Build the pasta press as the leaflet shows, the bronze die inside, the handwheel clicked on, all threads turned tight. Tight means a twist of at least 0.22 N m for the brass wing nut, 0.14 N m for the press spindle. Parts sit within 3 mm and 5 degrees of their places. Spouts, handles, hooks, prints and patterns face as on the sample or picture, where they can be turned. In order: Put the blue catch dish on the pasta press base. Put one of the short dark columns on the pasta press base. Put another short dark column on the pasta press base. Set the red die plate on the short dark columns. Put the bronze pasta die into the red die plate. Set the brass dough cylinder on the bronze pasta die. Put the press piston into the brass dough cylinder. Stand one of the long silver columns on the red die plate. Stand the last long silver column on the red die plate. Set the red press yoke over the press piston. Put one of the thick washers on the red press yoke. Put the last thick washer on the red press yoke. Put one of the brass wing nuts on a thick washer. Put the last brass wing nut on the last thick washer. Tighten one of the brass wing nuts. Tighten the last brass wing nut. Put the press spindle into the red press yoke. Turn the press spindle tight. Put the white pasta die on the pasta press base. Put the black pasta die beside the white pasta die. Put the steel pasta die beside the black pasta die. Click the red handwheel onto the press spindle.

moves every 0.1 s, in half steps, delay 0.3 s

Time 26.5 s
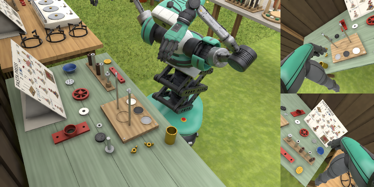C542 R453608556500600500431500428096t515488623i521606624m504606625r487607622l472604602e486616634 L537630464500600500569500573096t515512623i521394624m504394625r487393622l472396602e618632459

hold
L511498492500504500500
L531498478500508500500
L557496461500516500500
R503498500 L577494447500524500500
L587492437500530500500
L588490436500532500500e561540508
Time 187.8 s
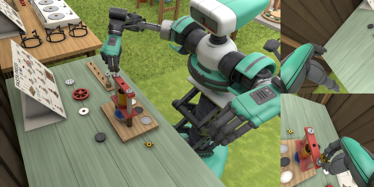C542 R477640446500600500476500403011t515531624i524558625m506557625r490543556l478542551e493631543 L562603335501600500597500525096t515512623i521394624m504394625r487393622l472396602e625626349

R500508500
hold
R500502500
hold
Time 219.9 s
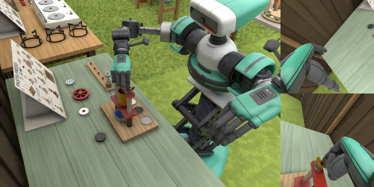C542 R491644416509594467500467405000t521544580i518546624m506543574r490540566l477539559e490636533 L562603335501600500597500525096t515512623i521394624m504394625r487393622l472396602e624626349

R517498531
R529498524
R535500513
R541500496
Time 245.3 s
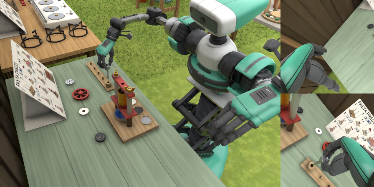C542 R461667492500600499437499422020t515528624i524563626m506564625r490541557l478541552e523636579 L562603335501600500597500525096t515512623i521394624m504394625r487393622l472396602e624626349

R519418459500460500500e465454464
R519418456500458500500e468444462
R519420456500460500500
R520424452500460500500
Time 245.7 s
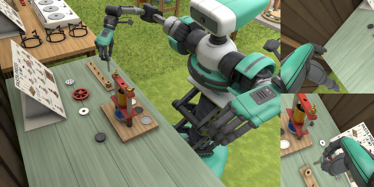C542 R464650485500600500461500408020t515528624i524563626m507564625r490543556l478541551e515629574 L562603335501600500597500525096t515512623i521394624m504394625r487393622l472396602e624626349

R523426449499460499500
R525428445499460499500
R525432442500460500500
R527438437500460500500
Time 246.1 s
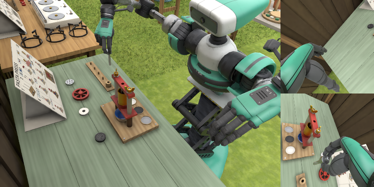C542 R467634476500600500489500401020t515528624i524563626m507564625r490543556l478541551e509618565 L562603335501600500597500525096t515512623i521394624m504394625r487393622l472396602e624626349

R530446431500460500500
R532456427500460500500e479458422
R533468422500460500500e482464419
R536486420500460500500e485472419
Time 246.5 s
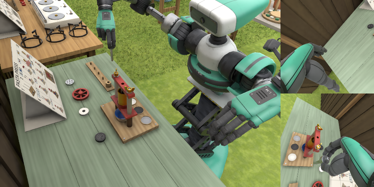C542 R472620465500600500517500402020t515528624i524563626m507564625r490543556l478541551e503608553 L562603335501600500597500525096t515512623i521394624m504394625r487393622l472396602e624626349

R536506417499460499500e485482419
R533526422500460500500
R529538430500460500500
R524548448500466500500
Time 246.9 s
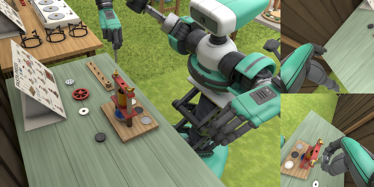C542 R479614449500600500544500410020t515528624i524563626m507564625r490543556l478541551e498600536 L562603335501600500597500525096t515512623i521394624m504394625r487393622l472396602e624626349

R514546466499474499500
R507528485497484500500
R503510497
Rt503517495m499493497
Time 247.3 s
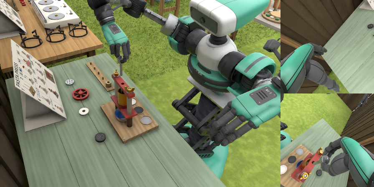C542 R485621435500600501567500426020t515528624i524563626m507564625r490543556l478541551e495601522 L562603335501600500597500525096t515512623i521394624m504394625r487393622l472396602e624626349

hold
R500498500
R500504500
R500512500503500500500
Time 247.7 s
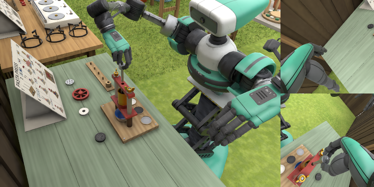C542 R486625433500600499572499431020t515528624i524563626m506564625r490543556l478541551e494603520 L562603335501600500597500525096t515512623i521394624m504394625r487393622l472396602e624626349

R501516501
R501512501
R500508500
R500504500
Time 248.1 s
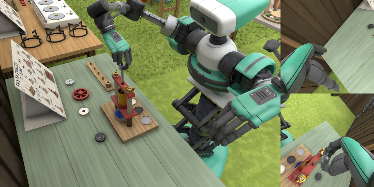C542 R486626433500600500572500431020t515528624i524563626m506564625r490543556l478541551e494603520 L562603335501600500597500525096t515512623i521394624m504394625r487393622l472396602e624626349

R500502500
hold
hold
R500502500500544500500t502526491i498485495m500490496e508488540
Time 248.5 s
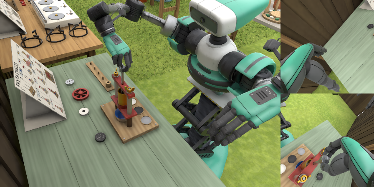C542 R486628433500600501572500431020t516528624i524563626m506564624r490543556l478541551e494604520 L562603335501600500597500525096t515512623i521394624m504394625r487393622l472396602e624626349

R500502500500588500500t503533486i497481492m500486494
R500500500499610501500t503534485e529470587
R500500500499610501500t504534486i496480493m499485494
R500500500499612501500i496480493e542452551
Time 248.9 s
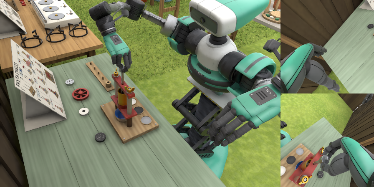C542 R486628433500600501558501418020t516528624i524563626m506563624r490543556l478541551e494604523 L562603335501600500597500525096t515512623i521394624m504394625r487393622l472396602e624626349

R500502500500612500500
R500502500500612500500e530460504
R500502500500612500500e506482480
R500502500500612500500e493490456
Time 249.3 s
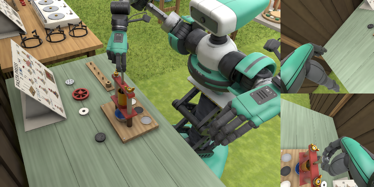C542 R486629433500600500485500401019t515529624i524562626m505563625r490543556l478541551e501597537 L562603335501600500597500525096t515512623i521394624m504394625r487393622l472396602e625626349

R500502500500612500500e495482435
R500502500500612500500
R500502500500612500500
R499502501501614501500e531456403
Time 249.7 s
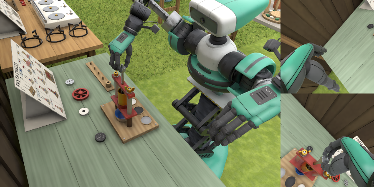C542 R486629433501600500420500440019t515529624i524562626m505563625r490543556l478541551e504591534 L562603335501600500597500525096t515512623i521394624m504394625r487393622l472396602e624626349

R501502501503614500500e536462397
R501502501501612499500e538470398
R501502501500610500500
R501502501500610500500e525502408
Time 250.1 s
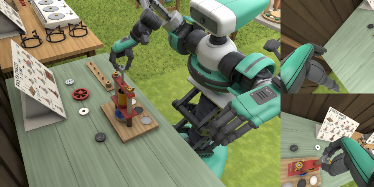C542 R486629433500600499401500513019t515528624i524562626m505563625r490543556l478541551e507584518 L562603335501600500597500525096t515512623i521394624m504394625r487393622l472396602e624627349

R501502501500604500500e535500415
R501500501500568500500
R501500501500528500500e517496478
hold
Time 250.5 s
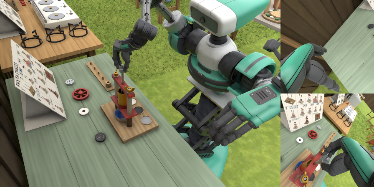C542 R485629433500600500438500579019t515528624i524562626m505563625r490543556l478541551e513580498 L562603335501600500597500525096t515512623i521394624m504394625r487393622l472396602e625626349

hold
hold
R501500501500496500500t502518494i498489496m500493497
R501498501500488500500t500499500i500499500m500499500
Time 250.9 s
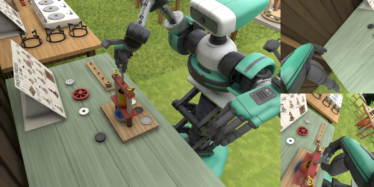C542 R485629433500600500456500590019t515528624i524562626m505563625r490543556l478541551e517580491 L562603335501600500597500525096t515512623i521394624m504394625r487393622l472396602e624627349

R500498500500454500500i500501500m500501500
R500500500499416499500t499499500i500502500m500502500e491482565
R500500500499390499500t499499500i500502500m500502500
R501498501500384500500t499498500i500502500m500503500
R500498500500382500500t500493499i500509499m500508500r500500503l500499503e450532606
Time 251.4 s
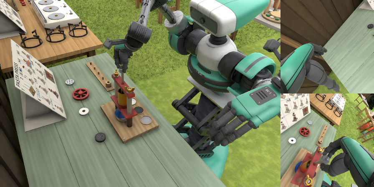C542 R485629433500600500445500584022t516526625i524563626m505563625r490543556l478541551e517579494 L562603335501600500597500525096t515512623i521394624m504394625r487393622l472396602e624626349

R500500500500382500500t500495500i500507499m501507500r500499504e437558604
R499500501500384500500t500498500m501504500r500498507l501498506
R499498501500384500500i500501500l501499504
R500500500499382499500r499501503
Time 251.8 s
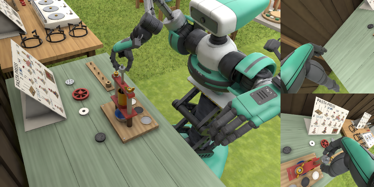C542 R486629433500600500402500520029t515524624i524567626m505568625r490543556l478541551e511579513 L562603335500600500597500525096t515512623i521394624m504394625r487393622l472396602e624626349

R500500500500382497500r500500502l500500502e473566566
R500500500500384497500r500500502
R500500500500384497500l500500502
R500502500500382497500
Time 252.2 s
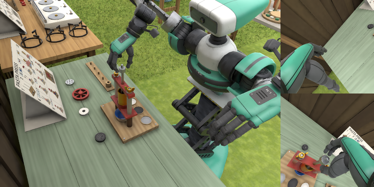C542 R486629433500600500418500442036t515521624i524572625m506572625r490541563l479540557e501593532 L562603335500600500597500525096t515512623i521394624m504394625r487393622l472396602e624626349

R499502499500382497500t500503500i500497500m500498500r500499501e475540472
R499500499500382497500t500505500i500495500m500495500r500499501
R501500499500382497500t500505500i500495500
R503502500500380497500t500505500i500495500m500495500
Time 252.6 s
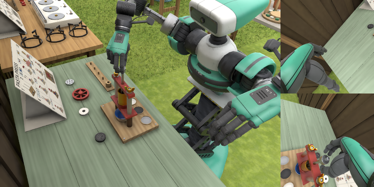C542 R486629433500600501486501401036t515521624i524572625m506572625r490541565l478539559e496605536 L562603335500600500597500525096t515512623i521394624m504394625r487393622l472396602e624626349

R501502499499380499500t500504500i500495500m500495500e490512395
R501500499500382500500t500499500i500495500m500495500
R503500500503390500500t500501500i500499500m500499500
R503500500503426500500t500514496i499493498m500496498r500500499l501500499
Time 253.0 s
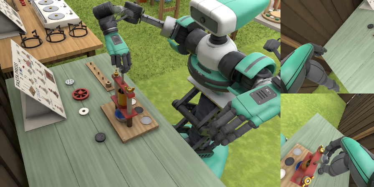C542 R486629433500600501563500422025t515526624i524567625m506567625r490540566l478540559e491611522 L562603335501600500597500525096t515512623i521394624m504394625r487393622l472396602e625626349

Rt502528490i498488495m500490495r500500497l501500498
Rt503536485i497484494m499485493
R501498501501508501500r500500497l501500497e500494506
R501498501501546501500i497483494r500500497e493492547
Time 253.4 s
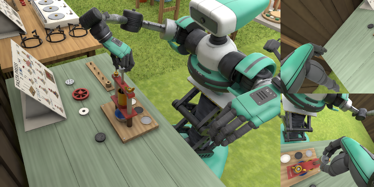C542 R486629432500600500598500482022t516526625i524564626m506564625r490540566l478540559e492612502 L562603335501600500597500525096t515512623i521394624m504394625r487393622l472396602e624626349

R501500501500588500500l500500498
R501500501500612500500r500500497l500500498e493500613
R500500500500618500500
R501500499499618501500r500500497l500501498e513484605
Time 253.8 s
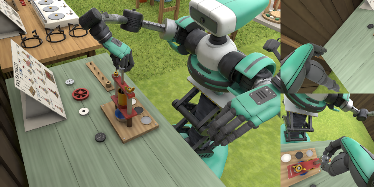C542 R485629433500600501596501473019t515529624i523564625m505563624r490540562l479540556e492611505 L561603335501600500597500525096t515512623i521394624m504394625r487393622l472396602e624626349

R501500499499618501500
R501500499499618501500
R501500499497618500500r500501498l500501498e529460550
R501500499499618501500
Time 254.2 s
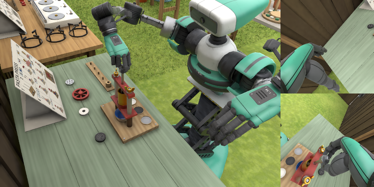C542 R486630433500600501548501412019t515529624i523564625m505563624r490540559l479540554e492610526 L562603335501600500597500525096t515512623i521394624m504394625r487393622l472396602e624626349

R501500499500618500500
R500500497500618500500r499502499e529434472
R499500499501620501500
R499500499501620501500
